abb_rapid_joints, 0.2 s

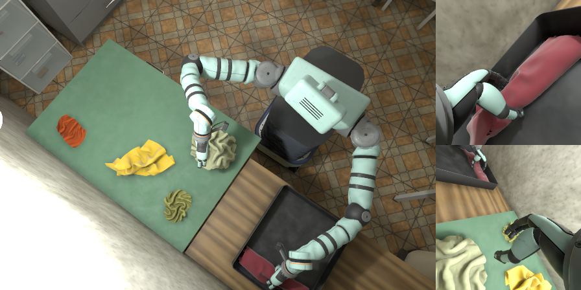R joints 103 87 -44 109 120 -95 55, 597 -237 163, 0 0 -100, 91 42 0, 40, tips 13 13 104, 18 66 105, 4 66 105. L joints 97 51 -49 61 79 -79 52, 809 241 1, 2 0 -100, -100 0 -2, 51, tips 13 -8 104, 18 -71 105, 4 -72 105. Torso joints 39. Base. Camera 748 -56 1245, -20 -15 -97, -57 82 -1
T_ROB_R: MoveAbsJ [103.3,86.7,-43.8,109.0,120.5,-94.5,54.9], vmax, fine, tool0;
T_ROB_R: g_MoveTo 40.3;
T_ROB_R: Set_thumb [12.5,13.0,104.2];
T_ROB_R: Set_index [17.8,65.8,105.3];
T_ROB_R: Set_middle [3.8,65.9,105.2];
T_ROB_L: MoveAbsJ [97.5,51.0,-48.7,60.8,78.8,-79.4,52.4], vmax, fine, tool0;
T_ROB_L: g_MoveTo 50.7;
T_ROB_L: Set_thumb [12.9,-8.2,104.2];
T_ROB_L: Set_index [18.0,-70.8,105.1];
T_ROB_L: Set_middle [3.7,-72.3,105.3];
Set_torso [39.0];
Set_base [0.0,0.0,0.0];

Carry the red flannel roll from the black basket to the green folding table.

T_ROB_R: g_MoveTo 40.4;
T_ROB_R: Set_thumb [12.6,12.9,104.2];
T_ROB_R: Set_index [17.8,66.1,105.2];
T_ROB_R: Set_middle [3.8,66.0,105.2];
T_ROB_L: MoveAbsJ [97.4,51.1,-48.7,61.0,78.9,-79.6,52.5], vmax, fine, tool0;
T_ROB_L: g_MoveTo 31.3;
T_ROB_L: Set_thumb [12.9,-13.2,104.2];
T_ROB_L: Set_index [18.0,-64.8,105.1];
T_ROB_L: Set_middle [3.7,-67.3,105.3];
Set_base [0.0,0.2,0.0];
